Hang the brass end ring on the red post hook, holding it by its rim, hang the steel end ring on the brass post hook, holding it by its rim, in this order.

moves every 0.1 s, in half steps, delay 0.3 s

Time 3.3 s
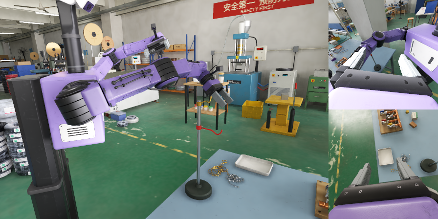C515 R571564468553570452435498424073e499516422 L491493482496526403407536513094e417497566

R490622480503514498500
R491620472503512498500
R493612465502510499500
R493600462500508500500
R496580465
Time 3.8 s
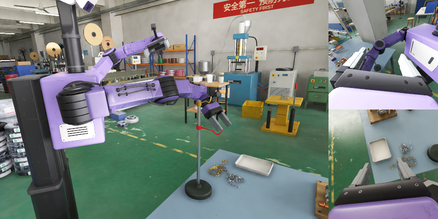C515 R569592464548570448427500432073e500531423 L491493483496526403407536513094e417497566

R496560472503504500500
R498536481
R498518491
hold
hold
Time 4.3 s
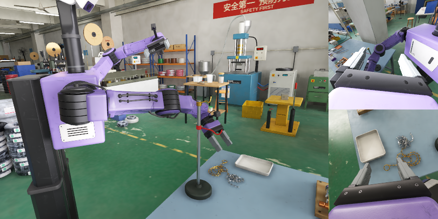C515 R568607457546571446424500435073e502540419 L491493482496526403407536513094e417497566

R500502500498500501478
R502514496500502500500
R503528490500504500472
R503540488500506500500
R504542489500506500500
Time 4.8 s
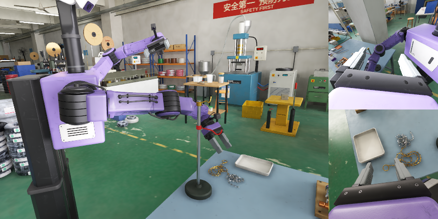C515 R568608457545571446424500435051e502541419 L491493483496526403407536513094e417497566

R504540492
R502532496
R499526498
R499520498
hold
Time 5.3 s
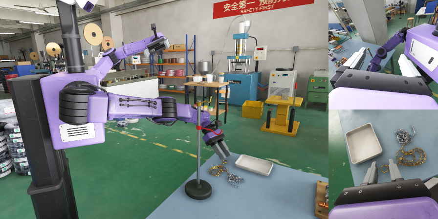C515 R569617455543571445421500438033e499548422 L491493483496526403407536513094e417497566

R501504502
hold
hold
hold
hold
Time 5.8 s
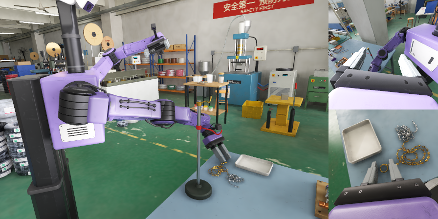C515 R569620455544571445422500438033e497550424 L491493482496526403407536513094e417497566

R502500499
R502502499
hold
R500500500500500500477
hold
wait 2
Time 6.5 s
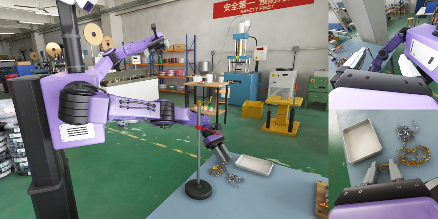C515 R569620455544571445422500438033e497550424 L491493482496526403407536513094e417497566

R500502500
R500502500
hold
R500504500
hold
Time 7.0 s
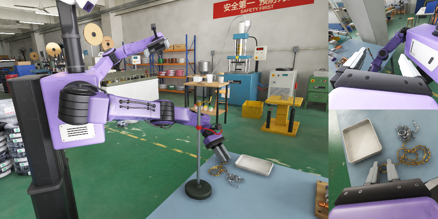C515 R569620455544571445422500438023e497550424 L491493482496526403407536513094e417497566

hold
R500486500
R500468500
R504438499
R506416501
R510396503
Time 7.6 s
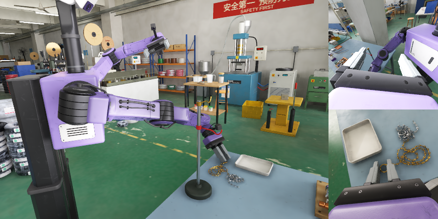C515 R569619455544571445422500438023e498548423 L491493483496526403407536513094e417497566

R514384505500500500500
R516378505500498500500
R518376504
R518374501500496500500
R516374501501496502500
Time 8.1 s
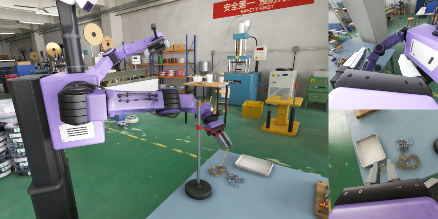C515 R571598456544571445422500437023e503533418 L491493482496526403407536513094e417497566

R516374498501494502500
R515376493503492500500
R512378486503490500500
R508378478506486501500
R503384468507482502500
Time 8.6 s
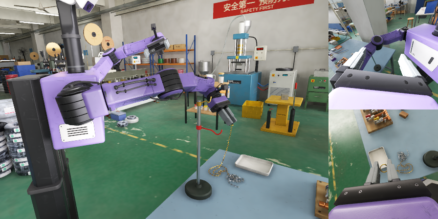C515 R576566456546572448425501434023e503518416 L491493483496526403407536513094e417497566

R499392456508476504500
R491410439510470503500
R487428427512466503500
R479452418514462505500
R478470413514460505500
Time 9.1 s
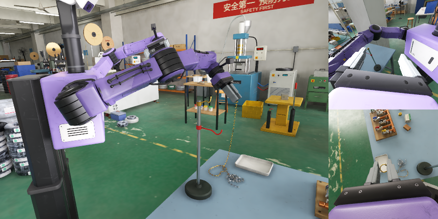C515 R576542449552575458435503424023e503502398 L491493483496525403407536513094e417497566

R474490411514460505500
R473502412514460505500
R470516412513460507500
R469524410513458507500
R469534410514458505500
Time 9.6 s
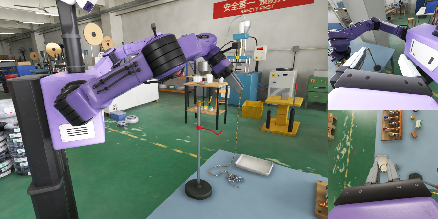C515 R571533431559579484461511409023e499502362 L491493482496526403407536513094e417497566

R467538412514458505500
R464544414514460505500
R461548417515460506500
R460552422514462505500
R461548429512464506500
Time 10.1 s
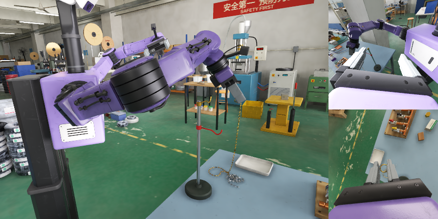C515 R563540408556581515495521402023e485516334 L491493482496526403407536513094e417497566

R467540444508472504500
R475530461507480502500
R484518479504488502500
hold
hold
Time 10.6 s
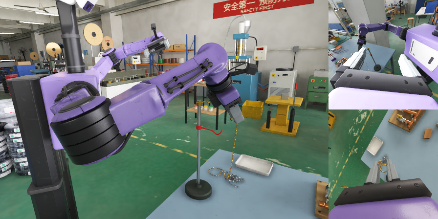C515 R555550393547581535519530406023e468528321 L491493482496526403407536513094e417497566

hold
hold
hold
R500500500
hold
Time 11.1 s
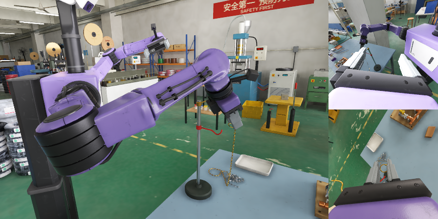C515 R554551393546581537521531407023e466529321 L491493482496526403407536513094e417497566

hold
hold
hold
hold
hold
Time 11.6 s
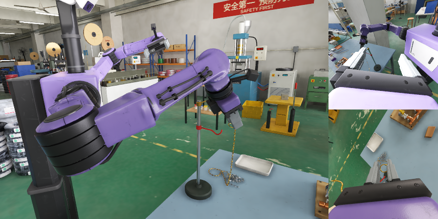C515 R554551393546581537521531407023e466529321 L491493482496526403407536513094e417497566

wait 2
R486502498
R474504495
R465506497
R467510500
R475514507
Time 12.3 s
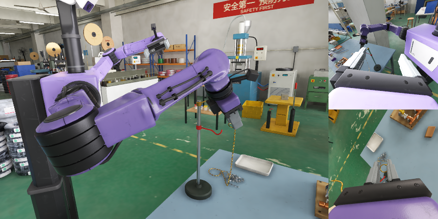C515 R553552392546581537521531407023e465530320 L491493482496526403407535513094e417497566

R482520509
R487522510
R491522507
R492522506
R492520506
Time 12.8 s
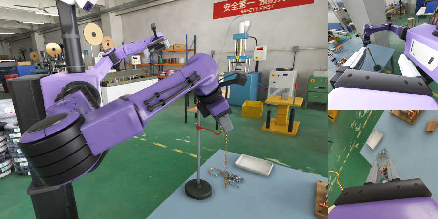C515 R547555393546581537521531407023e461532318 L491493482496526403407536513094e417497566

R494514505
hold
hold
hold
hold
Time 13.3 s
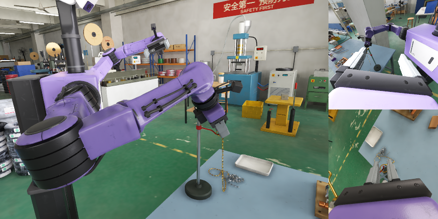C515 R545559395546581537521531407023e460532318 L491493482496526403407536513094e417497566

hold
R500500500500500500512
hold
hold
hold
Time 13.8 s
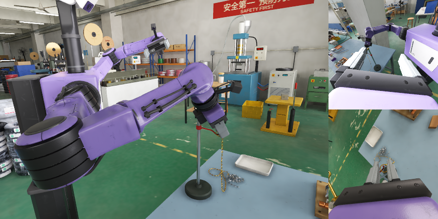C515 R545559394546581537521531407035e460532318 L491493482496526403407536513094e417497566

R498494497
R491482492
R481466482
R466452469
R452450448
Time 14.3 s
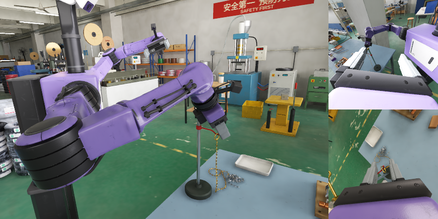C515 R545558394546581537521531407035e459533318 L491493482496526403407536513094e417497566

R443462423e426528486
R437480402500500500503e402536487
R434494392
R434500389500500503513
R436502391
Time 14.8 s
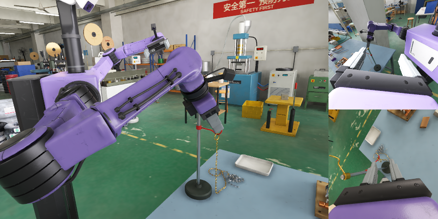C515 R534549381546580537521531407038e446538315 L491493483496526403407536513094e417497566

R438502394500500503514
R443500403
R451500417500500500529
R463500435
R474502457
